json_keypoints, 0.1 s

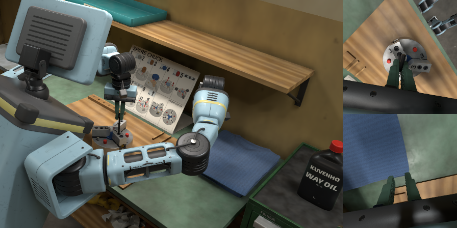R 600 -321 162, 0 -1 -100, -100 -1 0, 22. L 423 -55 191, -3 -2 -100, -63 78 0, 6. Base. Camera -377 -901 893, 69 52 -50, 65 -75 11
{"right": {"points": [600.9, -320.7, 282.0, 621.4, -321.2, 161.9, 579.6, -321.4, 162.0]}, "left": {"points": [426.3, -51.8, 310.5, 415.0, -44.8, 190.5, 431.2, -64.6, 190.6]}, "base": [0.0, 0.0, 0.000]}

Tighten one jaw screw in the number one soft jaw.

{"right": {"points": [600.9, -320.7, 282.1, 621.4, -321.3, 162.0, 579.6, -321.5, 162.2]}, "left": {"points": [426.3, -52.2, 311.0, 414.9, -51.9, 191.1, 433.5, -59.2, 191.0]}, "base": [-0.1, 0.1, 0.000]}
